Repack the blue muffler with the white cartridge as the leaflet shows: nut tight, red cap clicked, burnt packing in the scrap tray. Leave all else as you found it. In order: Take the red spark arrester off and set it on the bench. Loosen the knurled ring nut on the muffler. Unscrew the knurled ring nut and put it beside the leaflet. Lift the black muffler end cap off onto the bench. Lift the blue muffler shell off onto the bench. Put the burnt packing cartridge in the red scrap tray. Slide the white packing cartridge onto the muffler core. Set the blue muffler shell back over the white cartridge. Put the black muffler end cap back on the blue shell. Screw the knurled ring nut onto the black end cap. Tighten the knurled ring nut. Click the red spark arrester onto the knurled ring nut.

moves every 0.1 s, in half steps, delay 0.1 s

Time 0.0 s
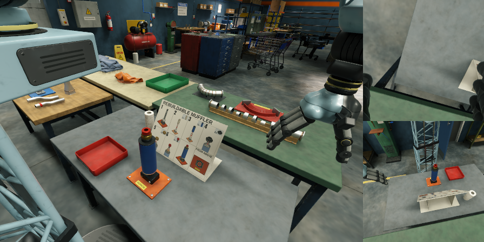C533 R594579344501600500407501538152t500408676i530590678m500590678r470590678e522422321

hold
B495500500
B484500500
B469500500
B456500500
B448500499
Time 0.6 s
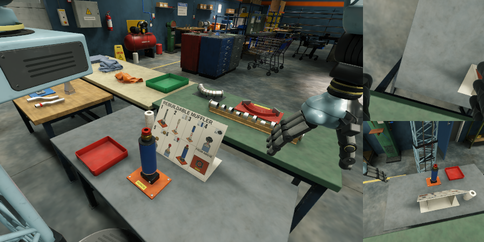C533 R591579335501600499407501538152t500408676i530590678m500590678r470590678e520422315

B444500499
B446500499
B453500500
B464500500
B478500500
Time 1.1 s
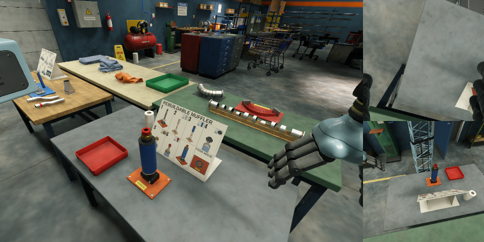C533 R580579309501600500408501538152t500408676i530590678m500590678r470590678e509422289

hold
hold
hold
hold
hold
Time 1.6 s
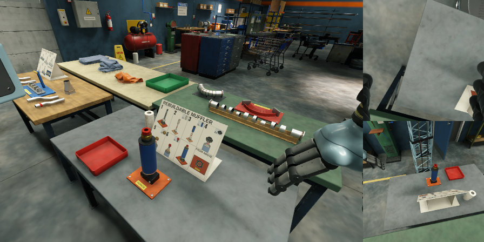C533 R579579306501600500408501538152t500408676i530590678m500590678r470590678e507422284

hold
hold
Ri500502499r500502499
Ri500510495r500510495
Ri500520490r500520490
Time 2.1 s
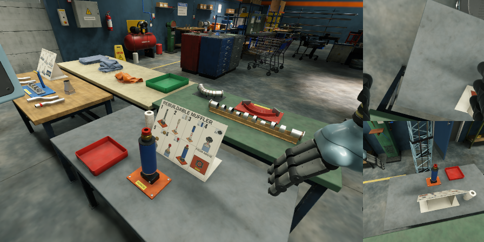C533 R579579306501600500408501538152t500408676i530591678m500590678r470591678e507422284

R500500500i500523487r500523487
Ri500524484r500524484
hold
Ri500511492r500511492
hold
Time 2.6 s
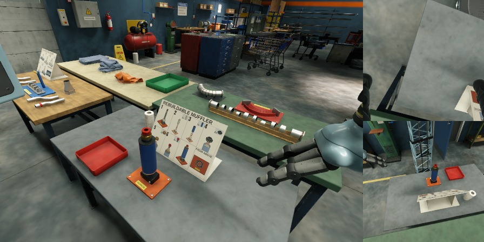C533 R579579306501600500408501538152t500407676i530621660m500590678r470621660e507422284

hold
R488488509500516500500t500503500m500497500
R474476521500534500500t500507500m500494500
R451474541500556500500t500509500m500491500
R430480555500572500500t500510500m500490500
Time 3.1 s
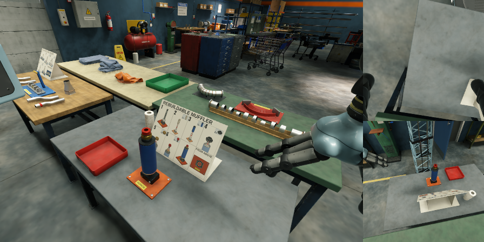C533 R576576309501600500416501554150t500412676i530624658m500585679r470624658e505419287

R421486563499582502500t500510499m500490499
R419490566499584502500t500509499m500490499
R417494565499584502500t500507500m500490500
R417498565499584502500t500506500m500489500
R416500567499584502500t500506500m500489500
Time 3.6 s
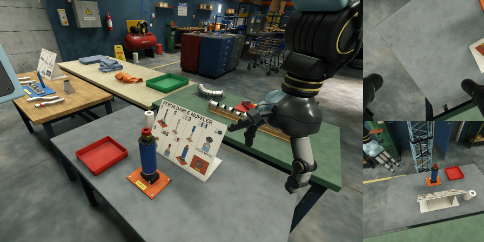C533 R554573326501600500478500598121t500425676i530624658m500569678r470624658e496406309

R416500567500584500500t500507500m500488500
R417502565500584500500t500508500m500488500
R417504565500584503500t500508500m500488500
R419506566500584503500t500509500m500488500
R419506567499584502500t500509500m500489500e448494591
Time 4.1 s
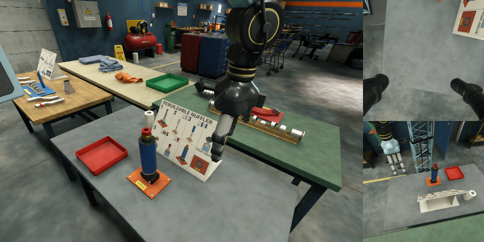C533 R532574344500600500556499583093t500435676i530624658m500552678r470624658e485400333

R416508567500582500500t500509500m500489500e444496590
R416508567500582500500t500509500m500488500e443498585
R417510565499584502500t500510500m500489500e441502581
R420510565499584502500t500509500m500495500
R419512566500584500500t500510500m500496500
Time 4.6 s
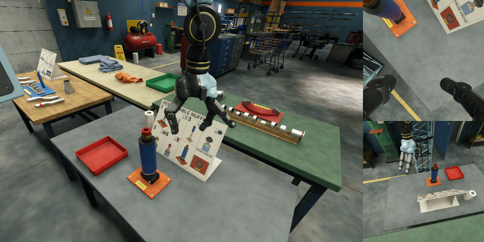C533 R509577362500600500599500517065t500447676i530624658m500535678r470624658e470399356

R417514565500584500500t500511500
R417516565500584500500t500512500
R420518565500584500500t500501500m500498500
R420520565500582500500t500507498i500499500m500488497r500499500
R421522563500582500500t500502499i500501499m500501500r500501499
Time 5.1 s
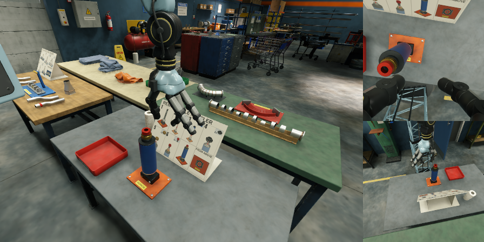C533 R487581380500600500580500440050t500459676i530623658m500532678r470623658e451402376

R429526557500576500500t500505500
R441530548500566500500t500504500i500503497m500506501r500503497e435532556
R463528532500546500500i500504496r500504496
R479522517500528500500t500502500
R494512505500514500500
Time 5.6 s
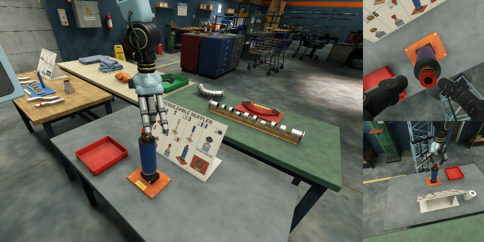C533 R472588393500600500533500406045t500464676i530621660m500533678r470621660e433410392

hold
hold
hold
R493510487
R488524476
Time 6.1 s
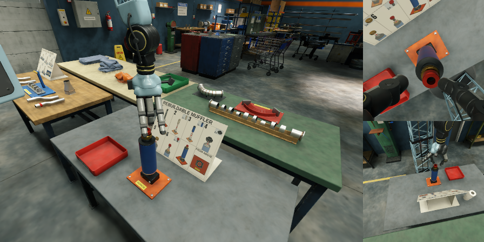C533 R471589393501600500530500405045t500464676i530621660m500533678r470621660e432411393

R490536477502500501500
R493544482e553528500
R496542489e516538522
R496534499t500501500i500504496m500499500r500504496e499536527
R497520500t500505500m500495500e499522517
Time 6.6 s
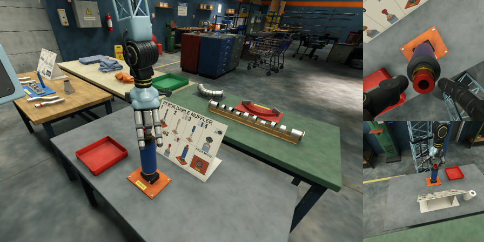C533 R469599388500600500530500405045t500465676i530621660m500533678r470621660e443417393

R501508498t500508500m500492500
Rt500511500i500504496m500490500r500504496
Rt500511500m500489500
Rt500501499i500504496m500496498r500504496
Rt500510496i500501499m500479492r500501499
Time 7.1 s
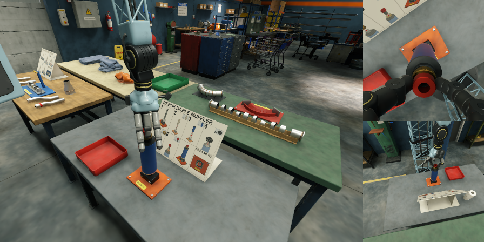C533 R469601388500600500530500405030t500474676i530620661m500527679r470620661e443420395

Rt500520491i500498501m500463482r500498501
Rt500526488i500495504m500457478r500495504
Ri500494504r500494504
Rt500527488i500496503m500456477r500496503
Ri500497502r500497502
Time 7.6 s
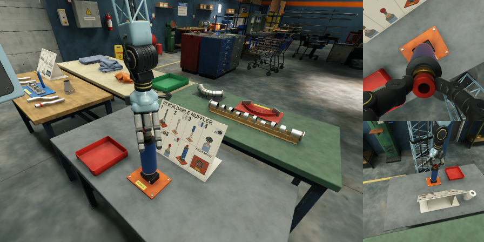C533 R469602388500600500530500404027t500475675i530610669m500525677r470610669e443420395

R499494502
R499488502
R499486502
R500490500
R500494500
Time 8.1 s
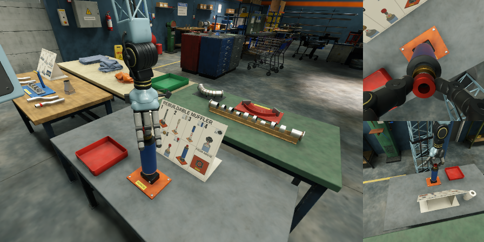C533 R469600388500600500530500405027t500475675i530606672m500525677r470606672e443418394

Rt500522492i500501499m500462483r500501499
R499496502t500516494i500499500m500470488r500499500
R499494502t500511497m500478493
Ri500504498r500504498
Rt500514495i500507496m500474490r500507496
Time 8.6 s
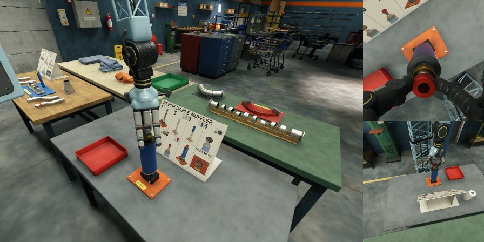C533 R469599388500600500530500405028t500474675i530599675m500525678r470599675e443417393

R500498500t500518493m500469487
Rt500521492m500465485
Rt500524491i500503498m500462482r500503498
Rt500519493i500500499m500469487r500500499
R499496502t500513496i500499500m500477492r500499500
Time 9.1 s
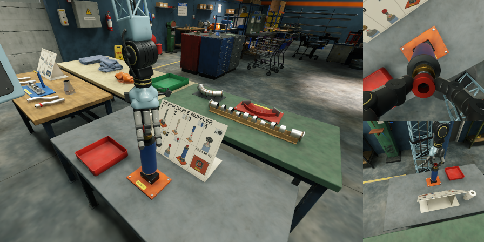C533 R469598388500600500530500405027t500474675i530607671m500525678r470607671e443417393

R499482502t500511496i500501499m500479492r500501499
R500464500t500513496m500476491
R500450500t500516494m500472488
R502444501500504500500t500520493i500507496m500468486r500506496
R509438494500510500500t500519493i500506496m500469487
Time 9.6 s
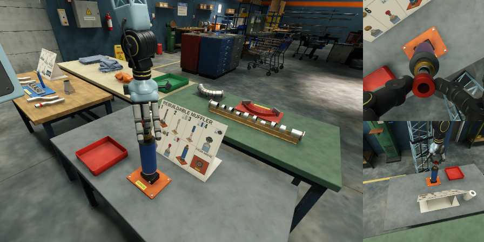C533 R469590388500600501529500404027t500474675i530601674m500525678r470601674e440411390

R521438483500514500500m500468486
R539466469500516500500t500522491m500464483r500506496
R556506460497518500500t500525489m500460480
R564546456497522500500t500525490m500461481e571544509
R563572457500524500500t500519493i500504498m500469487r500504498e599560505
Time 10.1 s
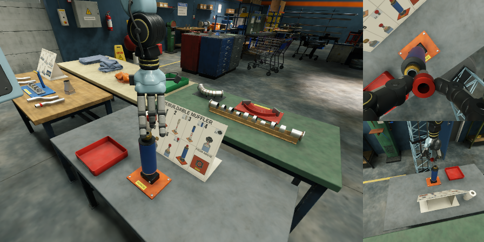C533 R478583381500600500515500401027t500474675i530602674m500524678r470602674e436405386

R556586457500524500500t500513496i500503498m500477491e609574502
R552592462500524500500t500516495i500504497m500472489r500504497e602580505
R544596468501526498500t500519493i500503498m500468486r500503498e588590510
R539598472501526498500t500523491i500499500m500464483r500501499e572596515
R535600474501524498500t500526489i500497502m500460480r500498501
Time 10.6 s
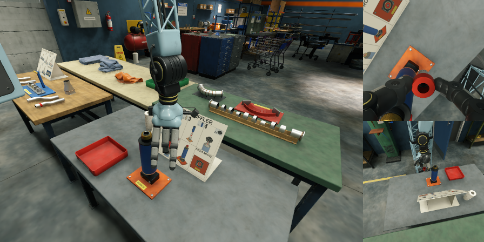C533 R492608371499600500491500400027t500474675i530606671m500524678r470606671e462425389

R533602477501524498500t500528487i500497502m500457477r500498501
R527606481501524498500i500497501r500497502
R523608483500524497500t500527488i500499500r500497501
R518608486500524497500
R514606491501524498500i500497501
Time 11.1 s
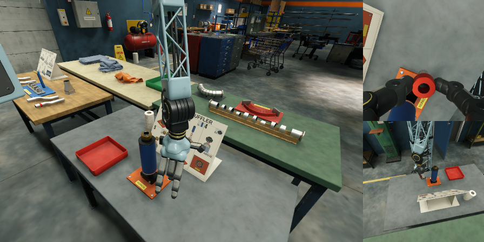C533 R500637365500600500469500405026t500475675i530602673m500524678r470602674e476455393

R510600493501524498500i500496502r500496502
R506588495501520498500i500496502r500495502
R501564498501514498500i500496502
R500540500500510500500r500496501
R500518500
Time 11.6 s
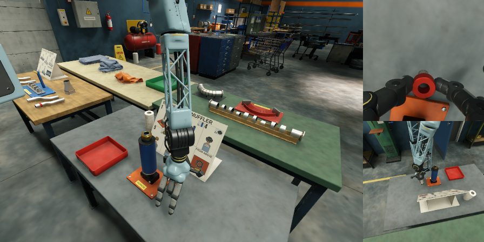C533 R502660364500600500453500412026t500475675i530597676m500524678r470596676e483479392

hold
Rt500525490i500498500m500459480r500499501
Rt500519493i500496501m500467485r500497502
Rt500514496i500495502m500474490r500494503
R501502498t500511497m500479492r500496501
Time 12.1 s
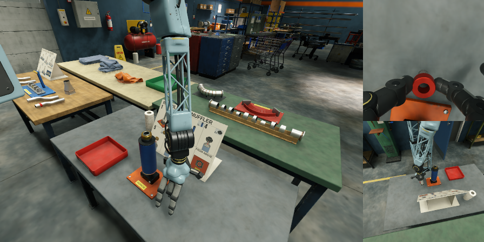C533 R502661364500600500451500413027t500474675i530593677m500525678r470593677e484481391

R500506500i500499500r500500499
R500508500i500502499r500503499
R500508500
R500508500
R500510500t500513496i500502499r500501499
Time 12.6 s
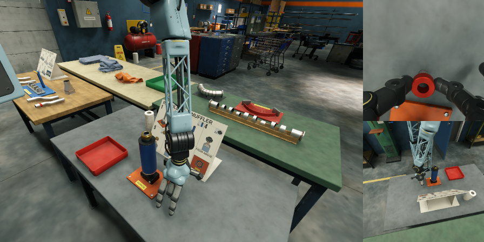C533 R502663364500600500452500413028t500473676i530593677m500524678r470593677e484483391

R500510500
R500508500
R500500500t500517494m500473489r500501500
R500498500
hold
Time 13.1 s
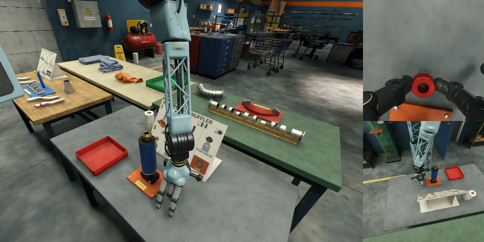C533 R502664364500600500452500413027t500473675i530594676m500524678r470594676e484484391

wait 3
Rt500510496m500483494
Rt500502499m500497499
Rt500499500m500501500
hold
Rt500499500
Rt500499500m500500499
Rt500496500m500503500
Rt500491500i500513493m500508500r500514493
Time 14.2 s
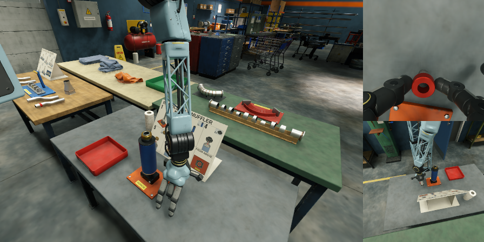C533 R502664364500600500452500413032t500471676i530594676m500527678r470594676e484484391

Ri500517491r500520489
Rt500495500i500521488r500523485
Ri500518488m500502500r500515489
Ri500512491r500511491
R500494500t500499500i500508493m500501500r500507494
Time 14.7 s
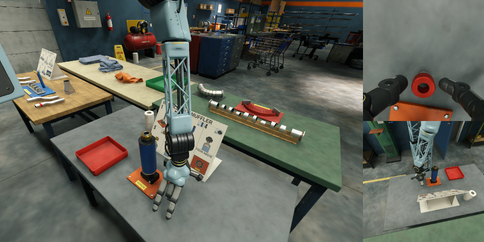C533 R502664364500600500452500413047t500463676i530616664m500534678r470617663e484484391

R500476500i500505496r500505496
R498450499500502500500
R497424500500506500500
R495408504500508500500
R490400507500512500500
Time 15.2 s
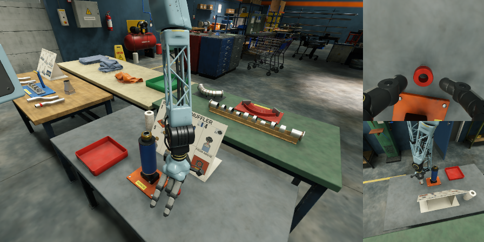C533 R502654364500600500450500414049t500463676i530625657m500535678r470625657e483474391

R483396512500514500500
R477396517499514502500
R469400521499514502500
R465402523499516502500
R458406528499516502500
